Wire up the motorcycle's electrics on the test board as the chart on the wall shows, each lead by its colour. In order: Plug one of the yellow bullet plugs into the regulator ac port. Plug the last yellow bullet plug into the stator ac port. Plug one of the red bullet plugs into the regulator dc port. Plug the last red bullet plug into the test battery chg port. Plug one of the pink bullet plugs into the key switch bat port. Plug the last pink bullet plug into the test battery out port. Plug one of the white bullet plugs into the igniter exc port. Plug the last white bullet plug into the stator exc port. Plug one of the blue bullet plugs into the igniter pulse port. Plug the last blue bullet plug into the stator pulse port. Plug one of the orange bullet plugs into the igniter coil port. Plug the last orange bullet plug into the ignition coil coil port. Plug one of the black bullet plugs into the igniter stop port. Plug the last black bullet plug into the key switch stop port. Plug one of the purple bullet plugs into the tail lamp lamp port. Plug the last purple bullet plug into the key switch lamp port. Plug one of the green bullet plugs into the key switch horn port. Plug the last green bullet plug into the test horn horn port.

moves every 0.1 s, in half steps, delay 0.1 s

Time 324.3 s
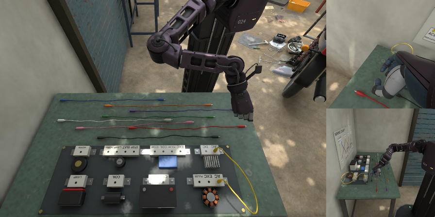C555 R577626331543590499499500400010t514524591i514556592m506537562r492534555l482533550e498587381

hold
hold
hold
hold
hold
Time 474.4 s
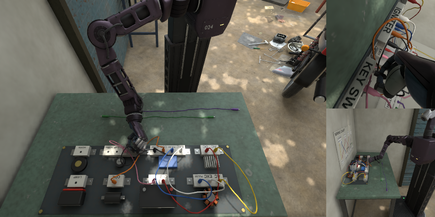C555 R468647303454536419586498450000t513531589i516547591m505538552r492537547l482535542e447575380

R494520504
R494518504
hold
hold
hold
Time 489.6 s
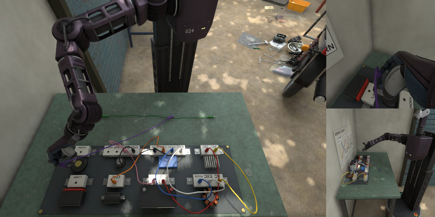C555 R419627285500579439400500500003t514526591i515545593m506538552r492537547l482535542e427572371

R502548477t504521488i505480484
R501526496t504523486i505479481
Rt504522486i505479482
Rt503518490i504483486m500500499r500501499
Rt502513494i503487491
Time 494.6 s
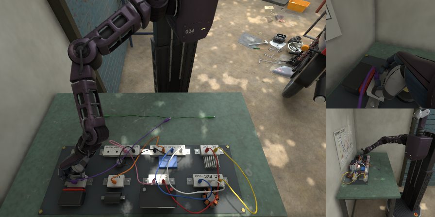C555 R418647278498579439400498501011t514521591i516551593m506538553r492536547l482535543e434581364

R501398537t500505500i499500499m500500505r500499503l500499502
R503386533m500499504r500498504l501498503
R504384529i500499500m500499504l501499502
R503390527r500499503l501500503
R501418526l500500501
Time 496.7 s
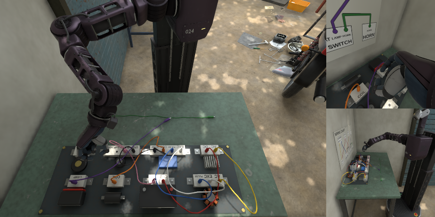C555 R451620290522589459410503457009t514524591i514555592m506536562r492533555l482532550e425569374

R655538549521428495500e518558492
R650534562518426492500e517564500
R635526572512426490500e515570512
R616518579509430488500e512574524
R595508582504434489500e511572534
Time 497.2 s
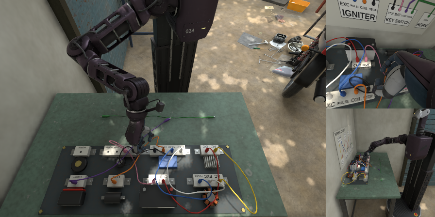C555 R487628304541591493450516415009t514524591i514555592m506536562r492533555l482532550e429585372

R574502583499440491500e509570546
R552496579493446491500e504564557
R532494576490454492500e501558566
R511490568488462493500e499550570
R498490563486468497500e499540572
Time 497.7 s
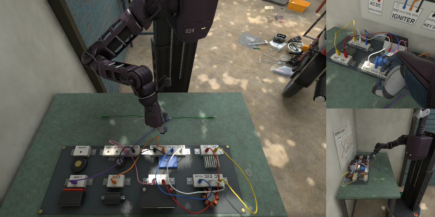C555 R501628324547588510495514401009t514524591i514555592m506536562r492533555l482532550e431602384

R488492555485472501500e497532571
R484492548486478503500e497522565
R482494538488484504500e498516557
R482494532490488505500e497510548
R485496522492492504500e499506536
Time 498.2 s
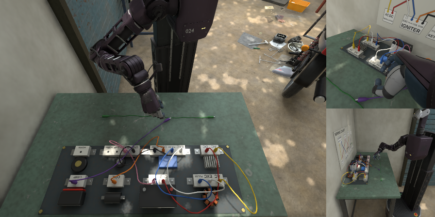C555 R497626336544589509514503401009t514524591i514555592m506536562r492533555l482532550e431609400

R492498516497494503500e498502523
R497498507499498502500
hold
hold
R503504499
R507518503e495494507
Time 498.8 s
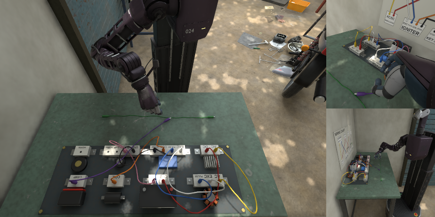C555 R495625339542590508517500402009t514524591i514555592m506536562r492533555l482532550e430610406

R512538507499498502500e493492512
R523574513499494502500e504508523
R529604515500492500500
R532618516500492500500
R527614514
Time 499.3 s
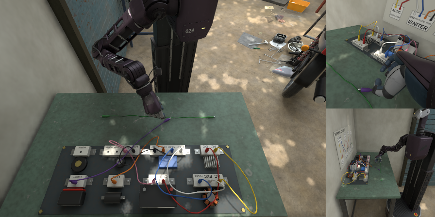C555 R499638341541591509521500402009t514524591i514555592m506536562r492533555l482532550e432612409

R517588511
R509558505
R502536501
R502524501500498500500
R502512501
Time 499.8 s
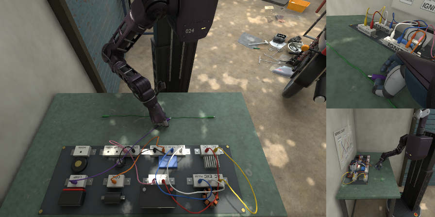C555 R502657343541591509523500403009t514524591i514555592m506536562r492533555l482532550e438619415

R502508501500500500500
hold
hold
R503506499t500504501i501495500
hold
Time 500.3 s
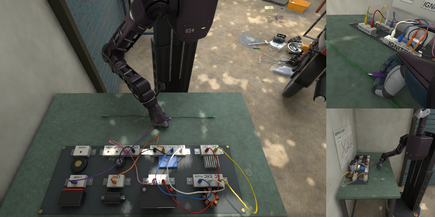C555 R502659343541591509523499403009t515524589i514555591m506536562r492533555l482532550e438619415

hold
Rt499498500i500495500
hold
Ri500495500
Rt499499501i500496500
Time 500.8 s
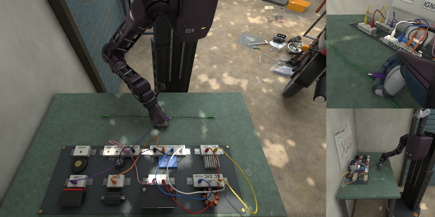C555 R502659343541591509523499403005t515524589i515548591m506536562r492533555l482532550e438619415

Ri500496500
Rt500504499i501496498
Rt501514495i503488492m500500498r500501498l500501499
Rt502522489i504482486m500500497r500500497l501500498
Rt502523487i505481484
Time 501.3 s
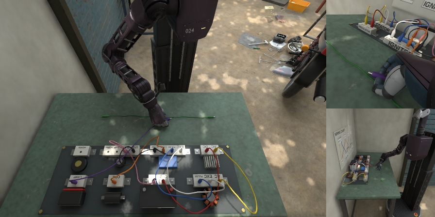C555 R502659343541591509523500403002t515526589i516545590m506536561r492534554l482533549e438619415

R503502499i505481485m500500497r500500498l501500498
R503490499t502523487i505480485m500500497r500500498l500500498
R501474496497498501500t502523486r500500498l500500498
R498450495490492505500t502522487i505480485m500500497r500500498l500500498
R494430493479482511500t502518490i504484488r500500498
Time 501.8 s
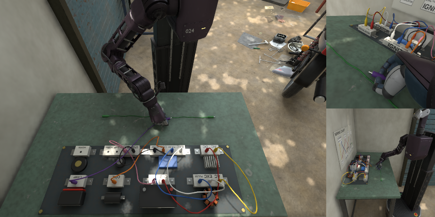C555 R502656343541591509524499403001t515527590i516544591m506536557r492533551l483533546e437618415

R483418487463470518500t501513493i503488492m500500497r500500498l500501498
R474418479453460523500t501512494i503489493r500501498
R460428470447456527500t501515492i503487491m500500498
R451442465445452528500t501517491i503485490m500501499r499501499l500501499
R443460464443452528500t502519489i504483488r499501499
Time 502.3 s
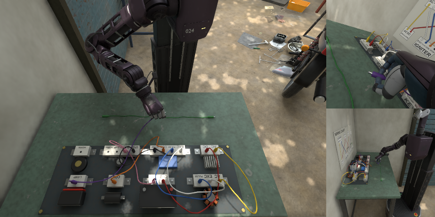C555 R495638337524596485553474419001t515527591i516544592m506536554r492534548l482534544e426604410

R441474463443454528500t502521487i504481485m500501499
R455488472456466520500t503523485i505480483r500501499l500501499
R471494481471476515500t503524484i505479482r500501499e485442484
R481498487481484510500e491458484
R485500490484484509500t502520488i504482486r500501500e493462485
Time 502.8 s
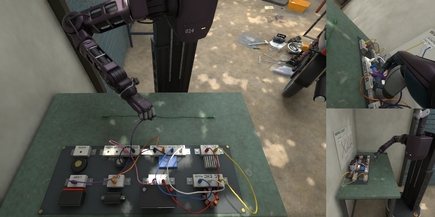C555 R484633330517589458578462450001t515527590i516544592m506538552r492535547l482535543e416581406

R481502489483486511500t501516491i503486490m500501499r500501499e495470492
R477500487483488511500t501512494i502489493e498500510
R472500483475484514500r500501500e508550537
R463498480466472517500m500500501e524604560
R456498475456462520500t501514493i502487492e539626555
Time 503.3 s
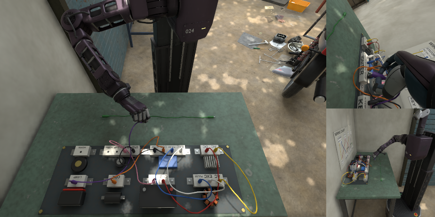C555 R477633326514582445588464469002t515527591i516544592m506539552r492537546l482535542e416579407

R445498469450456524500t502516491i503486490
R437500462445454528500t502518490i503484488
R429502456442452530500t503520488i504482486r500499500
R428506454445452528500t503522486i505481484
R432516443450456526500t503524484i505479482
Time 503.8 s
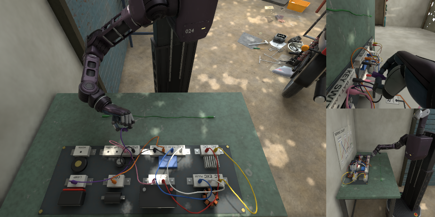C555 R462632316526556421596480517002t515527590i516544592m506538553r492536547l482535542e426604412

R443526434455464524500e517502404
R467530441470478517500e515494414
R488528457t503524484e513496441
R502520477
R503508493501500503500
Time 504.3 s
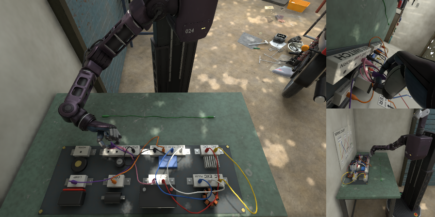C555 R453637303537538416592500540002t515527591i516544592m506538553r492536547l482535542e431607393

R502502501t502521487i504480485
Rt502517491i504484489m500500499r499501499
Rt501513494i503487493
Ri503487492
R503508503498500499500
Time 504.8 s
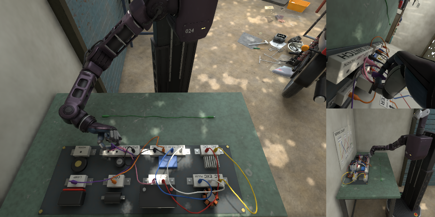C555 R453638303537539416591500540002t515527591i516544592m506538552r491537546l482535542e431607392

R505518504499500497500
R507524505497500497500
R507522505497500497500
R505522504m500499501r500500501
R501518503
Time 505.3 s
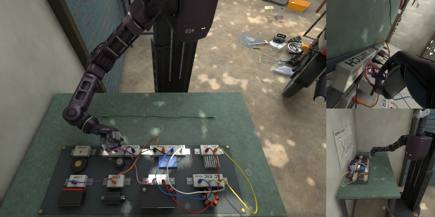C555 R454643304538537415591499541002t515526591i516544592m506538552r491537546l482535542e433610392

R502516501
R502514501
R500512500
R496512499e512508492
Rt502516492i503485490
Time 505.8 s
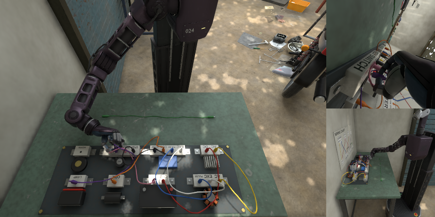C555 R453646304538536415591499541002t514527591i516544592m506537553r491537547l482535542e435611391

Rt503518490i504483488
Rt504520488i504482485
Rt505522486i505480483
Rt505524485i506478481
R501500498t505525484i506477480
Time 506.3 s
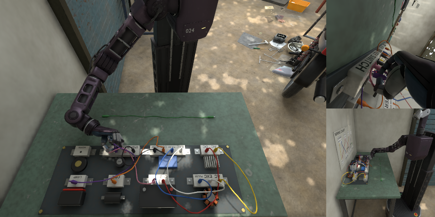C555 R453646304538536415591499541001t513527590i516545592m506537553r491537547l482535542e436612390

R502484501
R502478501
R504480501t505524485i505479482
R504492501t504519489i504482487m500501499r500500499
Rt503515492i503486490
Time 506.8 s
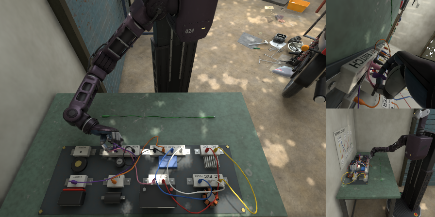C555 R453643304538537415591499540001t513527591i516544592m506537553r491537547l482535542e435611392

Rt503514493i503487491
hold
R506500502m500500501
R507502503
R507508503
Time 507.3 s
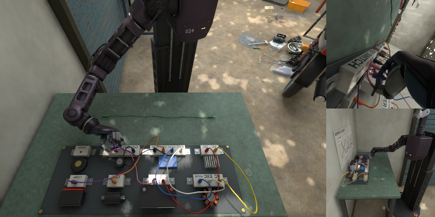C555 R453643304538537415591499541002t513527591i516544592m506538552r491537546l482535542e435611392

R504512501
R502514501
R502512501
R502510501
R500510500
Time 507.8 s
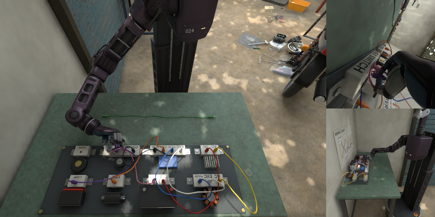C555 R454646304538536415591499540002t513527591i516544592m506538553r491537546l482535542e436612391

R496510499500500500500t504516492i504485490
R495512496t505519490i504483488e512508490
Rt505521488i505481485
Rt505522486i505480483
Rt505524484i505478481
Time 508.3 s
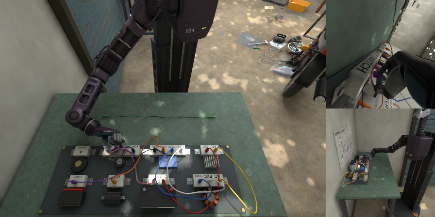C555 R453647304538536415591499541001t513528591i516545592m506538553r491537546l482535542e438613390

Rt506525484i506477480
hold
R499506497
R497510497e511508493
R495512496e517512489
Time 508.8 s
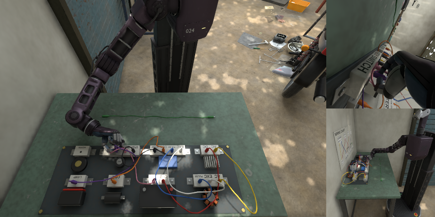C555 R453647304538536415591499541001t512528590i516545592m506538553r491537546l482535542e438613390

R495516496500502500500e517512489
R497516497e512508492
R499516497
hold
hold
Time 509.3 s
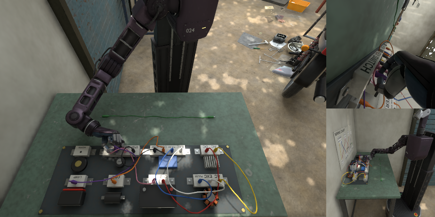C555 R453648304538535415592498540000t512529590i515546592m506538553r491537546l482535542e440616389

R497514497502504501500
R498514495502508501500
R500514496502510501500e494502515
R500512496499510502500e492500516
R500514496e497498509
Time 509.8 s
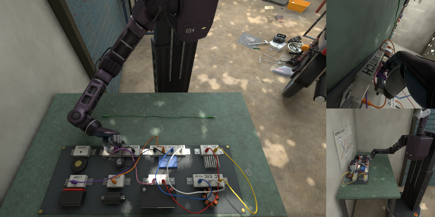C555 R453649303534536413593498536000t512529590i515546592m506538553r491537546l482535542e440616390

R500516496
R500516496502502501500
hold
hold
hold
